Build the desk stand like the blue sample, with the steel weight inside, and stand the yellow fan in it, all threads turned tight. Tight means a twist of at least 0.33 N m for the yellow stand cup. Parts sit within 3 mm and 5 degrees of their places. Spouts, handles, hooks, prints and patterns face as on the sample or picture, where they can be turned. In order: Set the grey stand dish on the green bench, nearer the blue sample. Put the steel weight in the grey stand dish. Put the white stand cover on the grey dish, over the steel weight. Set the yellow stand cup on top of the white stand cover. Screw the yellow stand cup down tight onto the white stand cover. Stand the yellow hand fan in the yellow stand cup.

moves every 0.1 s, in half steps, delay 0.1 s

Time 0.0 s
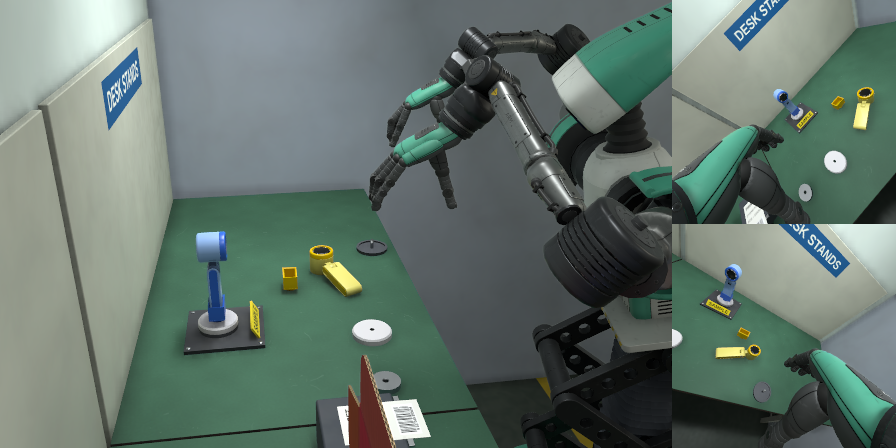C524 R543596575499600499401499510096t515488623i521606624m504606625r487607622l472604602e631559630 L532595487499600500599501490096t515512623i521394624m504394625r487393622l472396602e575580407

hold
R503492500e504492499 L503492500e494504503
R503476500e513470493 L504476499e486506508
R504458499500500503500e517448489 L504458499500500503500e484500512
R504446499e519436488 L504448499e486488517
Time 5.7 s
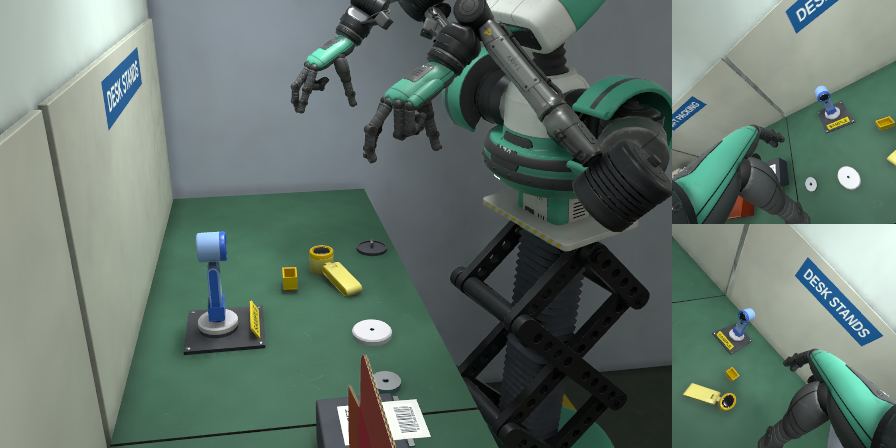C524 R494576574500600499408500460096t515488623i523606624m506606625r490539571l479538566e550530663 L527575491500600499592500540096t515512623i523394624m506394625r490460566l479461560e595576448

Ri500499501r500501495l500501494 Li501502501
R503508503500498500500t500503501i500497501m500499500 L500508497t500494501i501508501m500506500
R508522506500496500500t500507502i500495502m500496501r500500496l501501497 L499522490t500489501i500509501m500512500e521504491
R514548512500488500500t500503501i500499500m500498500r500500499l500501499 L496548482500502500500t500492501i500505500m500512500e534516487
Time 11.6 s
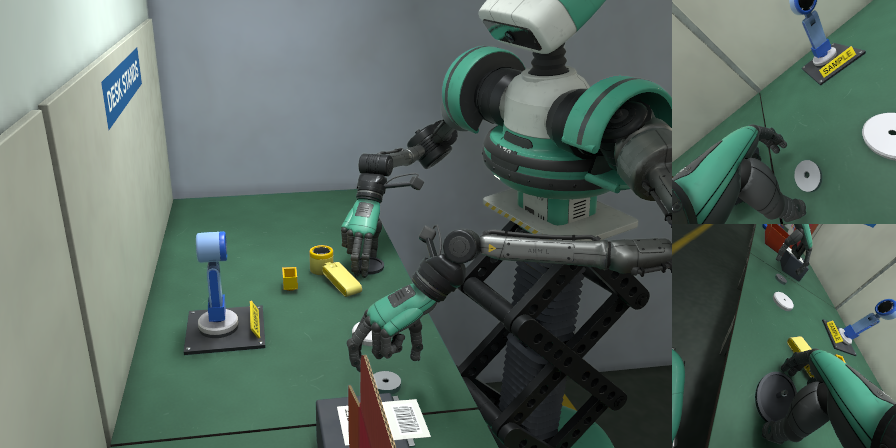C524 R515665569499600499467499405079t515501624i524595626m506595625r490540566l479539559e561627666 L520652460498600500598501521077t515499624i523407625m506407625r490460566l479461560e627596444

R501504501499500499500t500504500i500498500m500497500 L500506503t500497500i500504500m500503500
R501506501t500507500i500493500m500491500 L500512508t500495500i500506500m500505500
R500506503499500499500i500490500m500489500 L500522511t500495500i500506500
Rt500507501i500496500m500495501 L500530514t500495500i500506500m500505500
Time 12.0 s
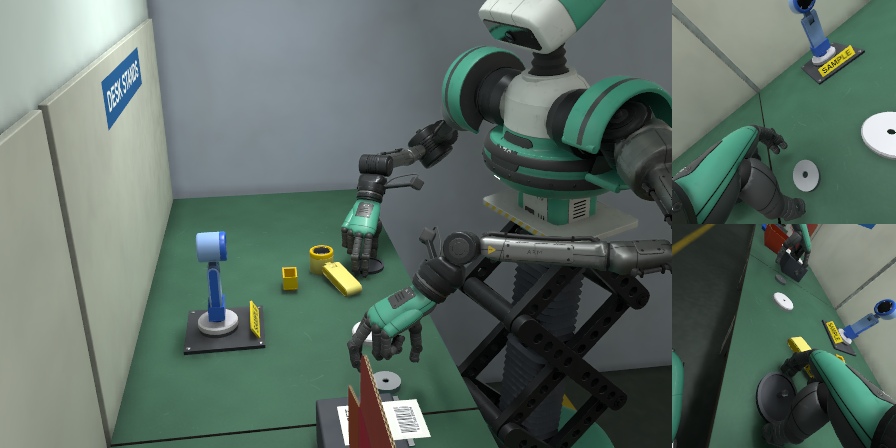C524 R515665569500600498467498405074t515501624i524590626m506591625r490540567l479539559e561627667 L520654461498600500598502521070t515496624i523412625m506411625r490460566l479461560e627597444

Rt500507501i500496500m500495501 L500536508499500499500t500495500m500505500
R500504500i500499500m500499500r500500499 L498536504t500498500i500501500m500501500
R500490500t500511500i499497500m500497500r500500497l500500498 L499530501t500493500i500504500m500503500r500500498l500500499
R497472497t500513500i499496500m500495499 L500524503t500499500i500501500m501501500r500500499l501500500
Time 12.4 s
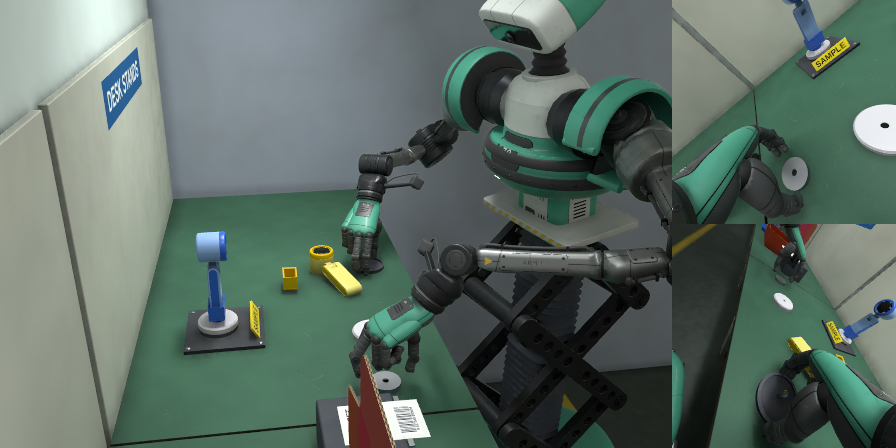C524 R516665569500600498467498405069t515503624i524587626m506588625r490540566l479539559e561627667 L520661463499600499598501521061t515491624i523416625m506415625r490460566l479461560e626600445

R488446479i499495500r500500497l500500497 L501516501t500495500i500503500m500504500l500500499
R478432457i500494500m500494499r500500497 L500510500t500501500i500499500m501500500r500500501l500500501
R465442431r500500497l501500498
R454462411503502500500r500500497l501501498 Lm500499500
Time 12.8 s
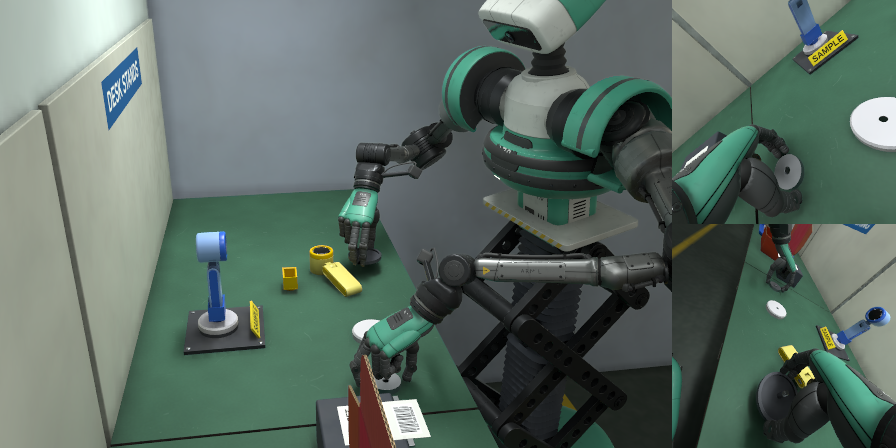C524 R512654563500600498467498405068t515505624i524587626m506587625r490540562l479540556e551630658 L520664463499600499598501521056t515488624i523418625m507417625r490460566l479461559e625601445

R450478401
R450488399r500500497l500500498
R451498400
R451506400r499501497l500500498
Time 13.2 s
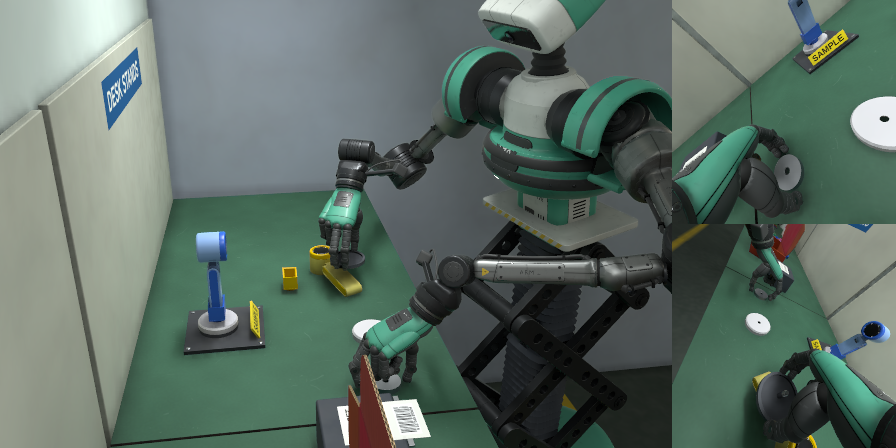C524 R502650542501600500467500406068t515505624i524587626m506587625r491540559l479540554e537634634 L520664463499600499598501521057t515489624i523417625m506417625r490460566l478461560e625601445

R453518404500500500500
R457530414
R469546441r500501499l500501499
R484554469
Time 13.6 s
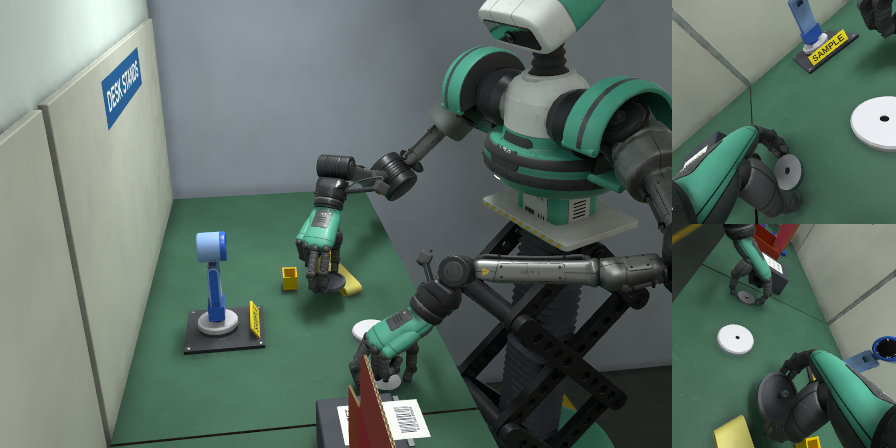C524 R492654523501600501467501406068t515505624i524587625m506587625r490541557l479540552e532633617 L520664463499600499598501521057t515489624i523417625m506417625r490460566l478461560e625601445

R493546490
R499530499499500501500r500502499
R500516503
hold
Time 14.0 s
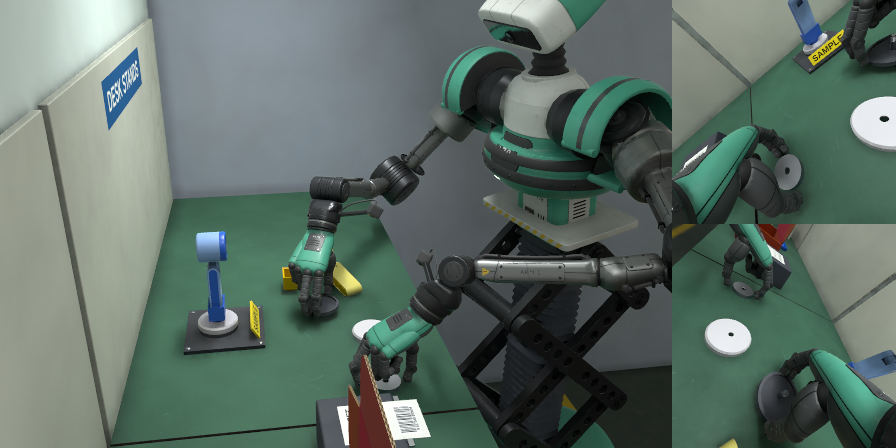C524 R491662520501600500467500406068t515505624i524587625m506587625r490542556l478541551e534634617 L520664463499600499598501521057t515489624i523417625m506417625r490460566l478461560e625601445

hold
hold
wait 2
R500502500
R500506500
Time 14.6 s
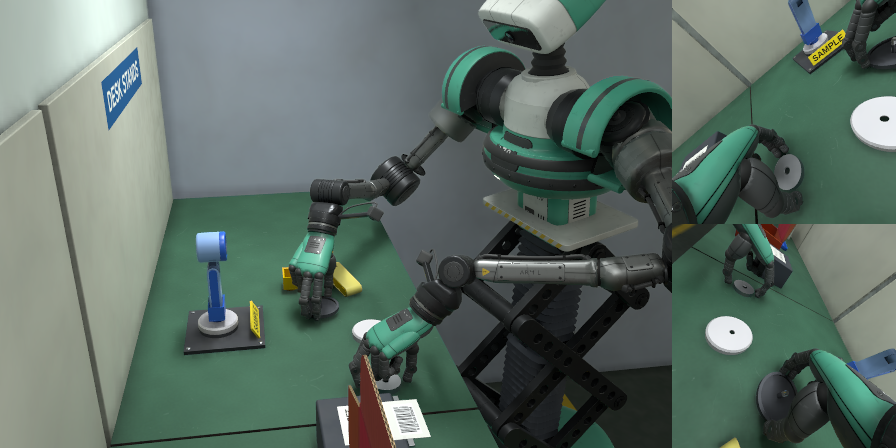C524 R491663521501600500467500406068t515505624i524587626m506587625r490543556l478541551e534634617 L520664463499600499598501521057t515489624i523417625m506417625r490460566l478461560e625601445

R500510500
R500510500
R501510501
R500498500
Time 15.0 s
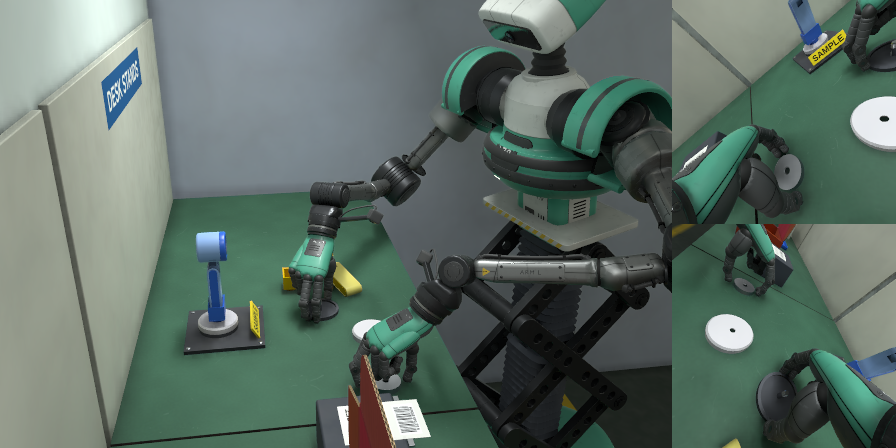C524 R491664520500600499467499406068t515504624i524587625m506587625r490543556l478541551e535635617 L520664463499600499598501521057t515489624i523417625m506417625r490460566l478461560e625601445

R500498500
hold
hold
hold
hold
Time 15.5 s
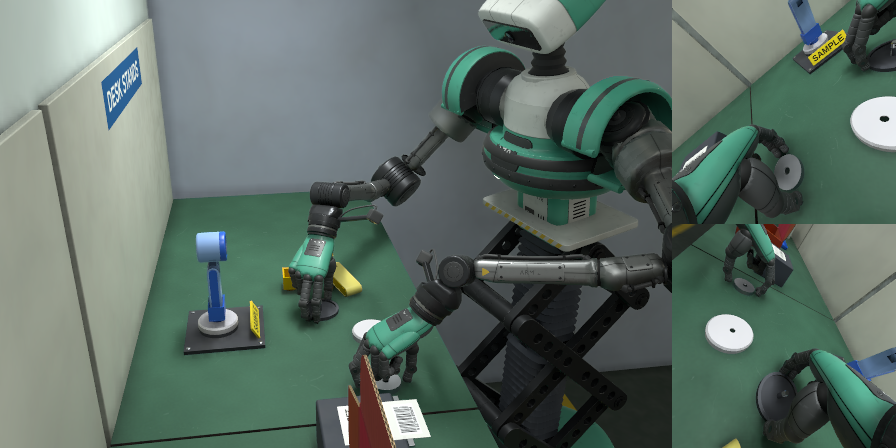C524 R491664521501600500467500406068t515504624i524587625m506587625r490543556l478541551e534635617 L520664463499600499598501521057t515489624i523417625m506417625r490460566l478461560e625601445

R501498501t501508500i499496500m500496500 L500502500
Rt500503500i500499500m500499500 L500504500
Rt500499500i500501500m500501500
R500498500t500499500i500501500
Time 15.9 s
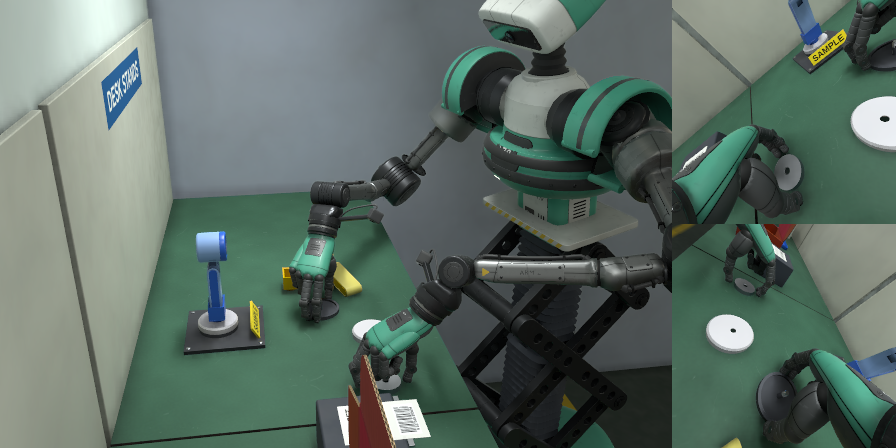C524 R491664521501600500467500406070t515503624i524588625m506588625r490543556l478541551e534635617 L520664463499600499598501521058t515490624i523417625m506417625r490460566l478461560e625601445

Rt500498500i500502500m500502500
R500496500t500498500i500503500m500503500 Lm500499500
R500486500t500495500i500507500m500506500r500499501l500499501
R499470501t500493500i500509500m500509500r500499502l501498503
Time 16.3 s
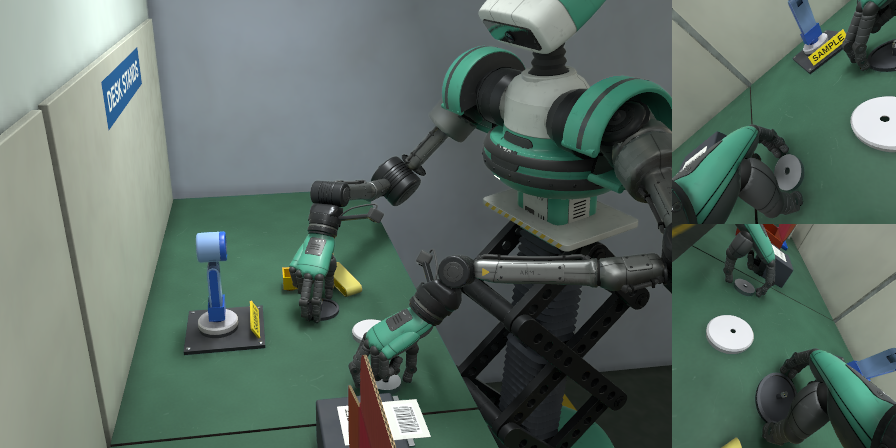C524 R491663521501600500467500406077t515500624i524592626m506592625r490543556l478541551e534634617 L520664463499600499598501521058t515490624i523417625m506417625r490460566l478461560e625601445

R497450514500506500500r500498506l500498505
R496438534500514500500r500499504
R496446562501520501500l500500502
R493462585503526500500r500498503l501500502
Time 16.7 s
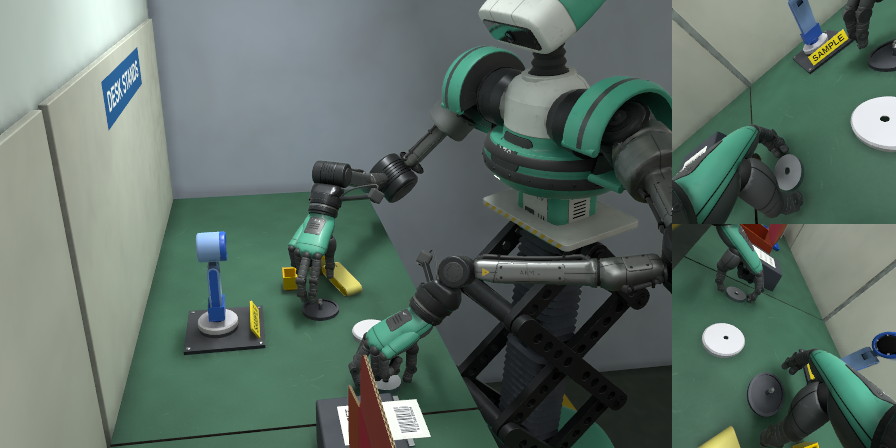C524 R490652528500600500459500409089t515495624i524599625m506599625r490541561l478539556e533633622 L520664463499600499598501521058t515490624i523417625m506417625r490460566l478461560e625601445

R492474596501530499500r500498503
R491478600500534500500r500499503
R491478600500536500500l500500502
R491478600501536499500r500501501
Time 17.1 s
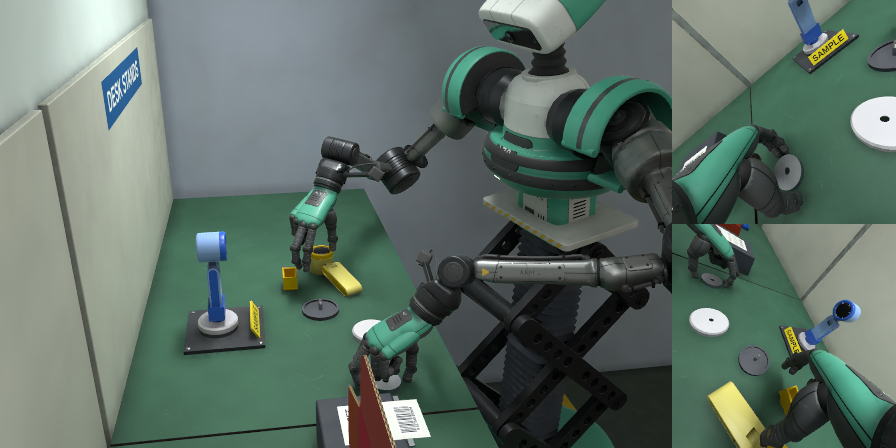C524 R489646549500600499438499421089t515495624i524599625m506599625r490539564l479539558e537633638 L520664463499600499598501521058t515490624i523417625m506417625r490460566l478461560e625601445

R491480600503536500500r500501501
R491480600503536500500r500501501
R492480599501534499500
R492482593501528499500
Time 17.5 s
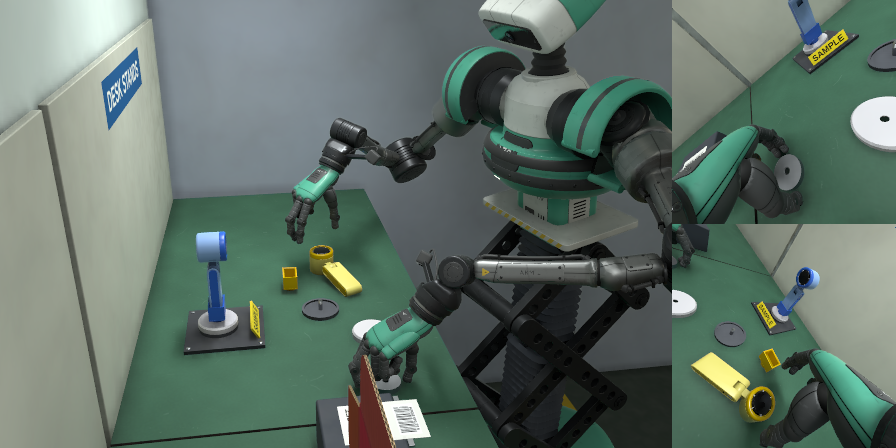C524 R487642570500600500420500440089t515495624i524599625m506599625r490540565l479539559e544630652 L520664463499600499598501521058t515490624i523417625m506417625r490460566l478461560e625601445

R494486581503522500500
R494488566503516500500
R496492545501510499500
R497494528
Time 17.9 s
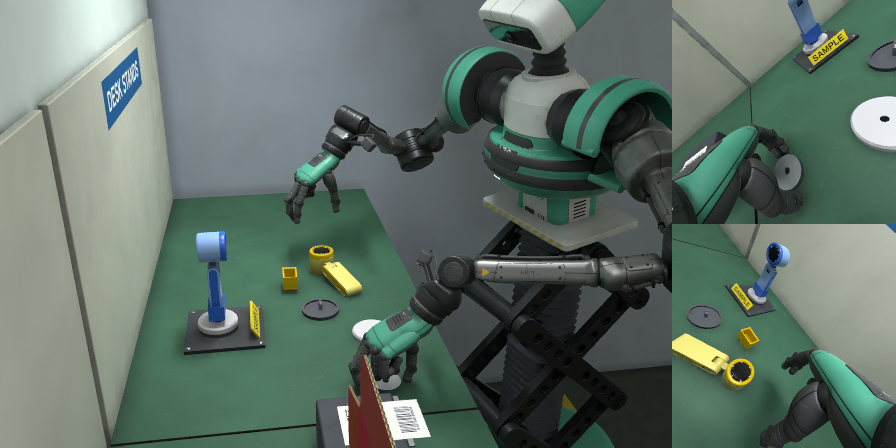C524 R486639584500600500413500450089t515495624i524599625m506599625r490540565l479539559e549627661 L520664463499600499598501521058t515490624i523417625m506417625r490460566l478461560e625601445

Lt500501500m500499501
hold
hold
Lt500494500i500506500m500505500
L499502499t500489500i500510500m500511500
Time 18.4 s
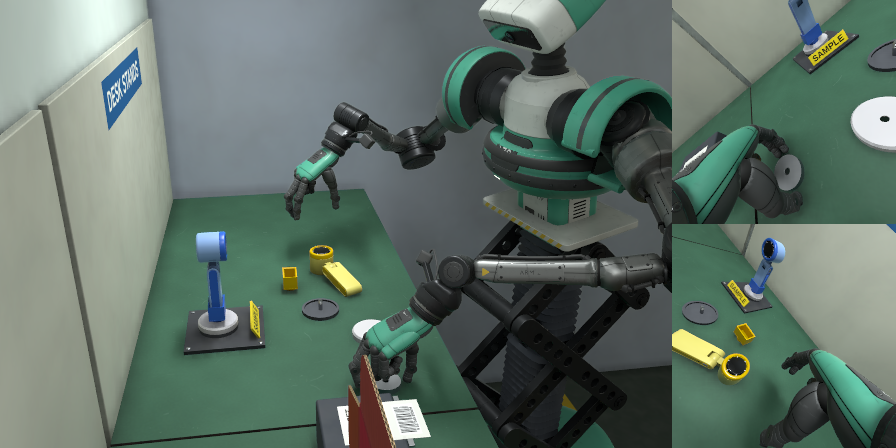C524 R486639585500600501413501450089t515495624i524599625m506599625r490540566l479539559e550627661 L520664463499600499598501521058t515490624i523417625m506417626r490460566l478461560e625601445

Lt500493500i500503500m500504499r500500499l500500499
Lt501486498i500505499m500506498r500500497l501500497
Lt501481497i499507499m500506498
L500500500i499508499m500507498r500500497l501499497
